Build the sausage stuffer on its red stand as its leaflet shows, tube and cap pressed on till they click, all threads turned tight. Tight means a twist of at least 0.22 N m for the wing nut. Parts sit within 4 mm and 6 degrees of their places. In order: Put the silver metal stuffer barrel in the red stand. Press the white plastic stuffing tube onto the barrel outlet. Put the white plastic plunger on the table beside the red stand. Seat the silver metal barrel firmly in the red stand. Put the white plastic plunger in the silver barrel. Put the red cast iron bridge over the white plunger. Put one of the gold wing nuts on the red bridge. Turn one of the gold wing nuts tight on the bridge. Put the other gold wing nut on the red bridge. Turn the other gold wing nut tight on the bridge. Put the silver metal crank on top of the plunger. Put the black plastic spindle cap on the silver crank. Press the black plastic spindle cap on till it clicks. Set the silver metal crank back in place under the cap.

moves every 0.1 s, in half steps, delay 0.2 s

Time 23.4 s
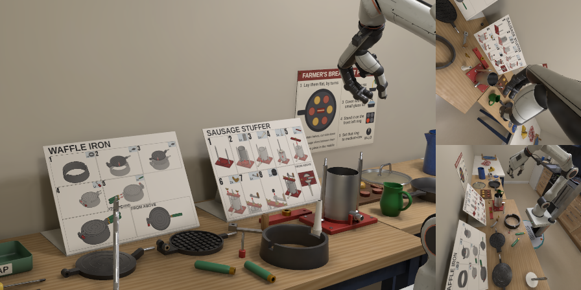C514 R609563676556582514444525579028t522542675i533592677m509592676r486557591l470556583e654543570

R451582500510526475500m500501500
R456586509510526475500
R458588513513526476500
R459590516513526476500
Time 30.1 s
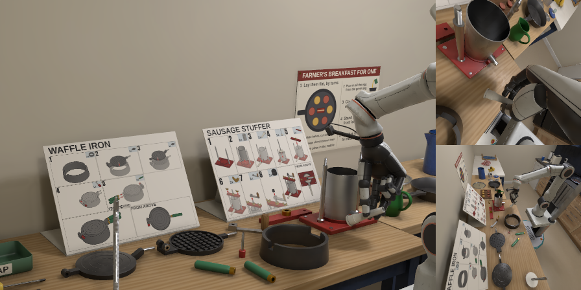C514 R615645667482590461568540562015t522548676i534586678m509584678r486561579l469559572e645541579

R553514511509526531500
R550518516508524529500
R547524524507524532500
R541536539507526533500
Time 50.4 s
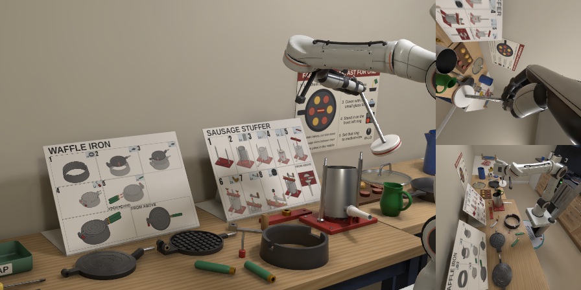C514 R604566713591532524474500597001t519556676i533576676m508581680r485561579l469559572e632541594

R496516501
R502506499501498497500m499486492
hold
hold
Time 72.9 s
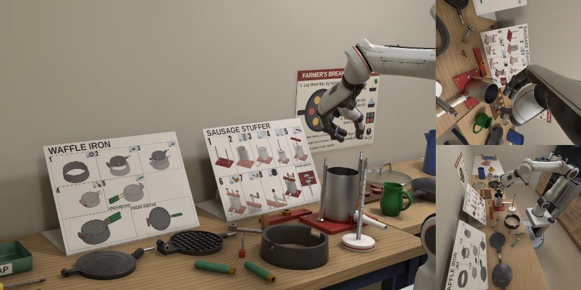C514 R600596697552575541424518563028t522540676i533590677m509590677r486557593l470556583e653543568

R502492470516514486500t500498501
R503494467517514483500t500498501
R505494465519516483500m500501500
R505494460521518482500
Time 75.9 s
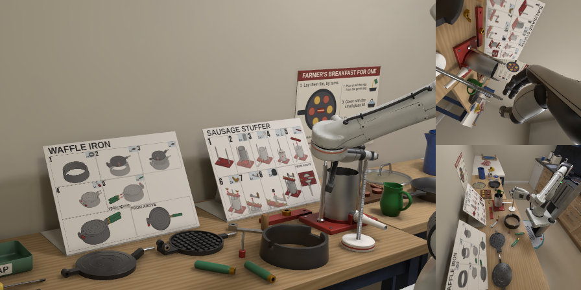C514 R605604668582525551447500585031t521540677i533593678m509593678r486557594l469556584e662543579

R503552501t500503500i500497500m500498500
R503536501t500505500i500494500m500495500
R500520500t500505500i500494500
R500508500t500505500i500494500m500495500
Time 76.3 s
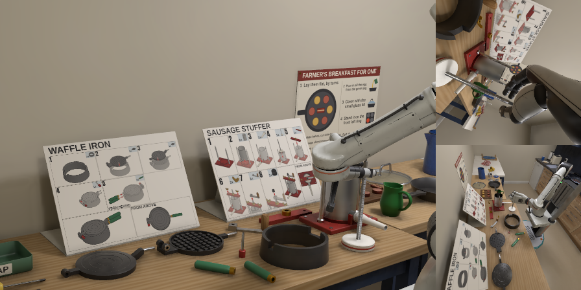C514 R605616668582525552447500585028t522541677i533591678m509592678r486557594l469556584e657542581

Rt500504500i500494500m500495500
Rt500504500i500494500m500495500
Rt500504500i500494500m500495500
Rt500505500i500494500m500495500
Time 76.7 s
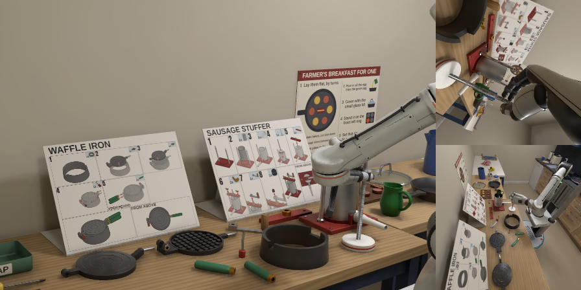C514 R605618668582525552446500584015t522547677i533583678m509585678r486557594l469556584e655541581

Rt499500500i500499499m500495500
Rm500495500
Rt500503499i500497499m500499500
Rt501511497i499493498m500498498r500500499l501500499
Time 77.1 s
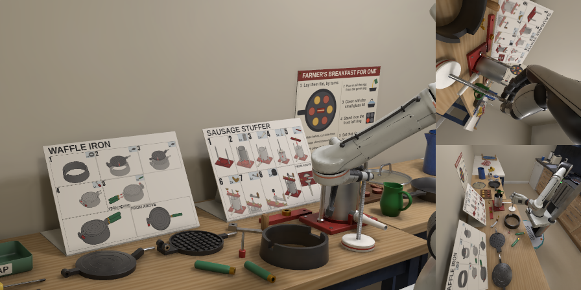C514 R605618668582525552446500584010t522548677i534580679m509579678r486557594l469556584e655542581

Rt501518495i498490498m500495497r500500496l501501496
R502498499t502522493i497488496m499492496
R502488499t502520494r500500496l501501496
R503474501r500500496l501501497
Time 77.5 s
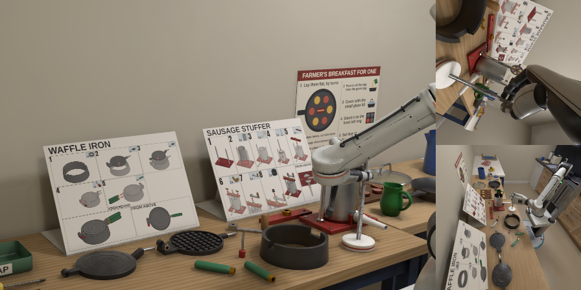C514 R605618668582525552446500584007t522550677i534579679m509579678r486557591l470557582e655542581

R504446499r500500496l501501497
R506420498500502500500r500501496l500501497
R511404502500506500500r500501496l500500497
R514398510500510500500r500501496l500501497
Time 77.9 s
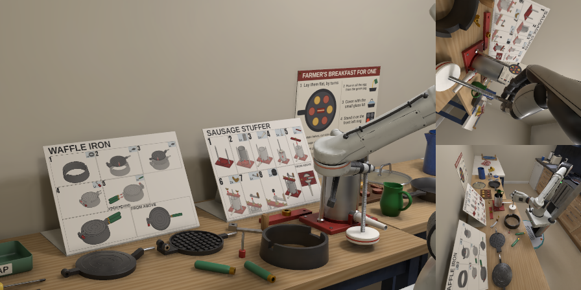C514 R605610668582525552446500584006t522551677i534579679m508578678r486557586l470558578e660542580

R512400528500512500500
R506406547501512497500r499501497l500501497
R497418565501512497500
R488426576502512499500r499502498
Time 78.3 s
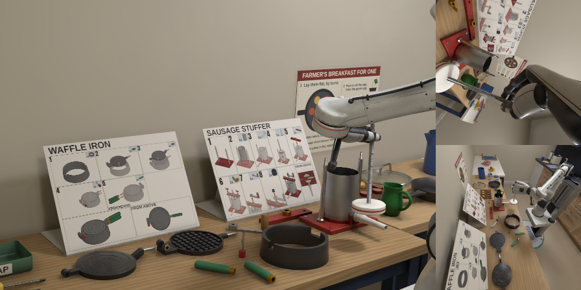C514 R608588672585526545453500588006t521551677i534579679m508579678r486558582l470559574e666544576

R485436586502512499500
R482444593503512497500
R479452596503510497500
R475462598504508499500
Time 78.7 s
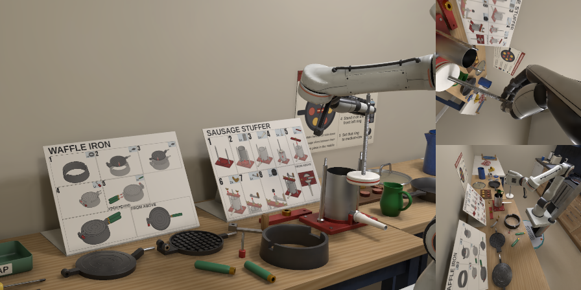C514 R606573688590527536463501593006t521551677i534579679m508579678r486560580l469559572e653541579

R474474600504506499500
R474492596502504499500
R481516568501502497500
R490534533
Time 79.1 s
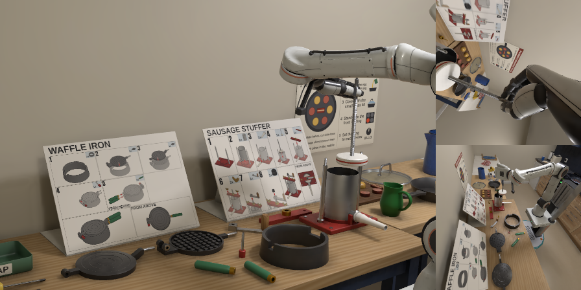C514 R602566709592526528471501596006t521551677i534579679m508579678r486560580l469559572e635541591

R498532511
R501518502
R499508498
R499502498
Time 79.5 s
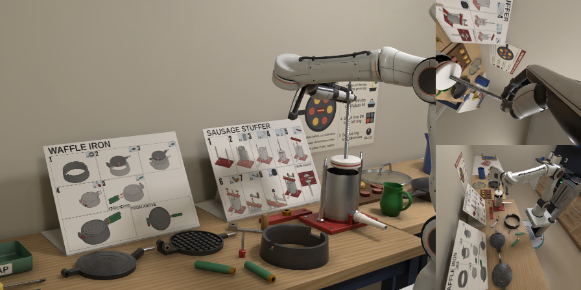C514 R600572716593525527472501596006t522551677i534579679m508578678r486560580l469559572e628542598

hold
hold
hold
hold
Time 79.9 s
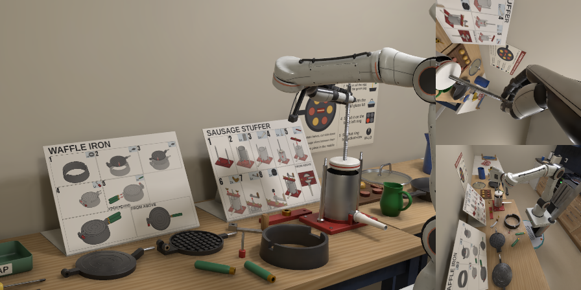C514 R599573716593525528471501596006t522551677i534579679m508578678r486560580l469559572e628542598

hold
R503496497
hold
hold
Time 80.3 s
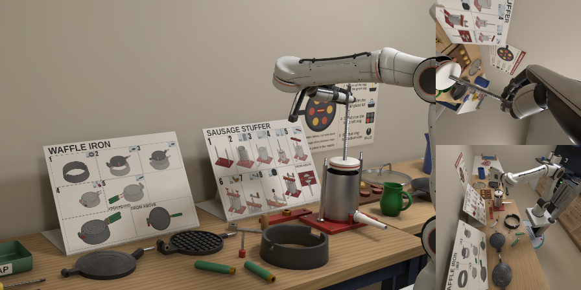C514 R599573716593525528471501596006t522551677i534579679m508578678r486560580l469559572e628542598

hold
R500502500
R500506500501502502500
R497512499t501519493r500501499
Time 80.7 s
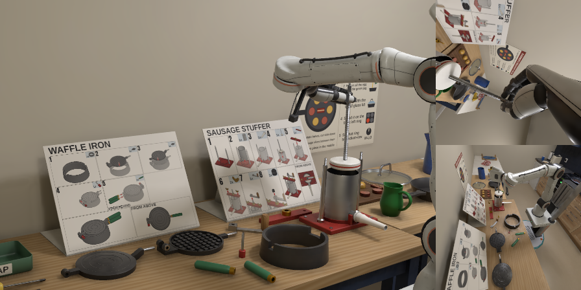C514 R599573716593525528471501596006t522551677i534579679m508578678r486560580l469559572e628542597

R497518499
R500526500
R502534499
R504550499
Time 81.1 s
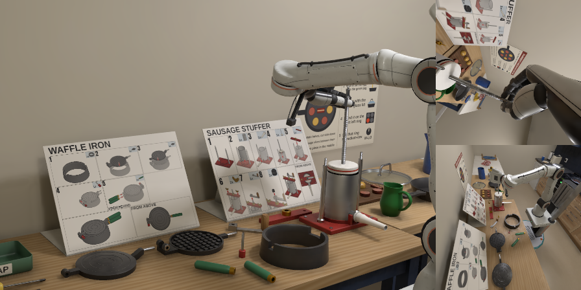C514 R599577716593526527472500596006t522551677i534579679m508578678r486561579l469559572e627542598

R504564499
R506574500
R506580498
R506582498
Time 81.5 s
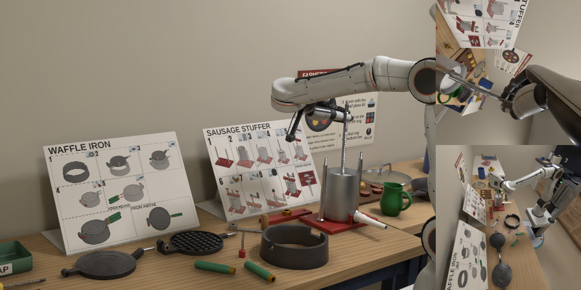C514 R599589717593526527472500596006t522551676i534579679m508578678r486561579l469559572e626543600

R504574499
R506560498
R504544499
R502528499
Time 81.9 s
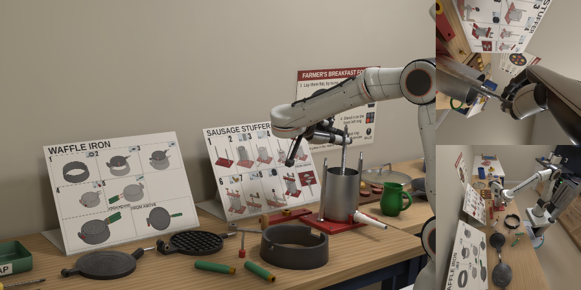C514 R600607717593526527472500596006t522551676i534579679m508578678r486561579l469559572e622544603

R502518499
hold
hold
hold
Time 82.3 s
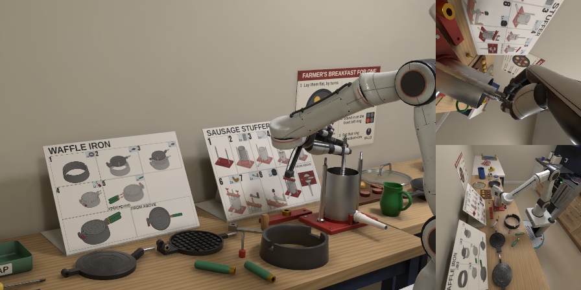C514 R600613717593526527472500596006t522551676i534579679m508578678r486561579l469559572e620545605

R501498497t500514496i498491497m500494497
Rt500505499i499497499m500498499
Rt500499500i500501500m500501500
Rt500499500
Rt500499500i500502500m500502500
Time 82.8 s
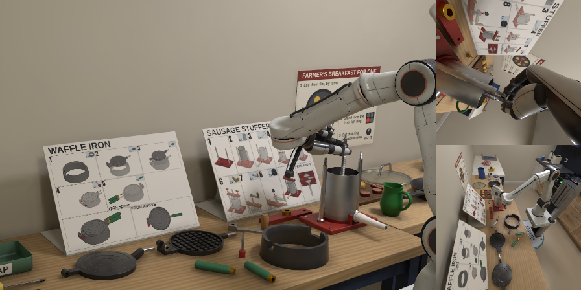C514 R600613717593526527472500596007t521550677i534579679m509578678r486561579l469559572e620545605

Rt500498500i500502500m500502500
Rt500495500i500508500m500507500r500499502l500499502
Rt500490500i500512500m500512500r500496504
Rt500493500i500510499r500498509l501497507
Ri500504499r500499506l501498505
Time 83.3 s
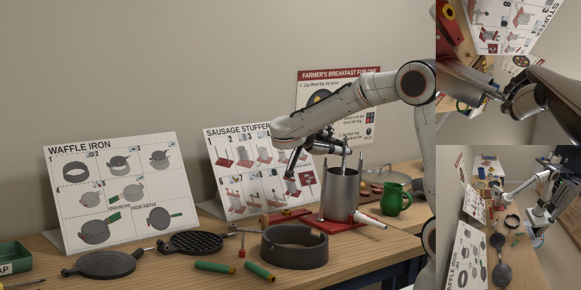C514 R600613717593526527472500596015t521546677i534584679m509583678r486560580l469559572e620545605

Rr500500504l502497505
Rr500500503l501498504
Rr500500503
Rr500500503l500500502
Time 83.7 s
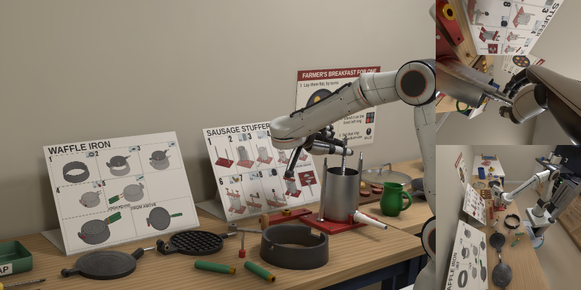C514 R600613717593526527472500596032t521539677i534593678m509593678r486558588l470556579e620545605

Rr500500503l500501502
Rr500500503
Rl500501502
hold
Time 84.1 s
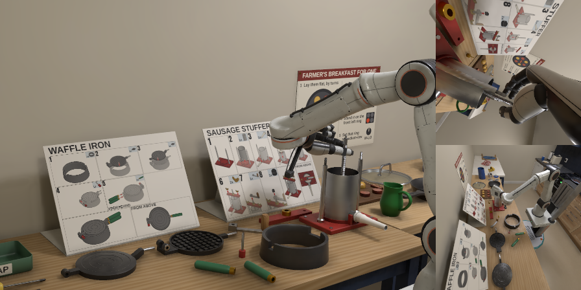C514 R600613717593526527472500596032t521539677i534593678m509593678r486557592l470555583e620545605

hold
R495492498t500495500i500505500m500505500
R483484493i500506500m500506500
R466472488
R450466486499500504500t500498500
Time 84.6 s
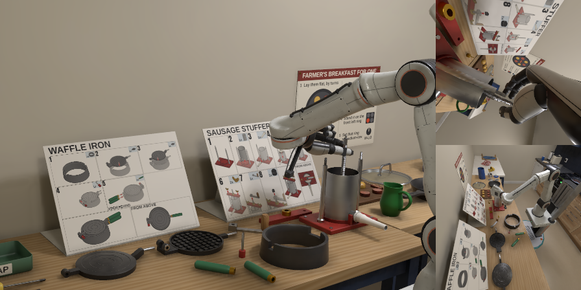C514 R599613717593526527472500596034t521538677i534594678m509594678r486557594l469556585e620545605

R430468488497502522500
R419482492492506539500
R425508503490506550500
R441536512488506555500
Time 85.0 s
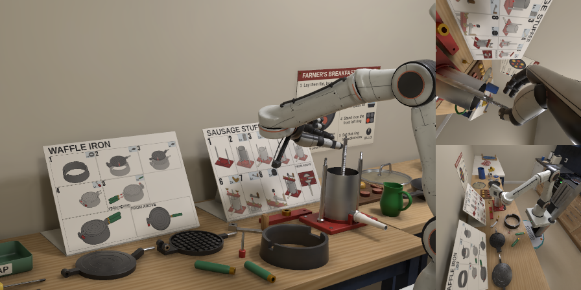C514 R588607714591532527472499596043t521534677i534599678m509599678r486557594l469556585e618546605

R457550515488506557500
R465552514490506556500
R473554514491506558500
R477558512491506558500
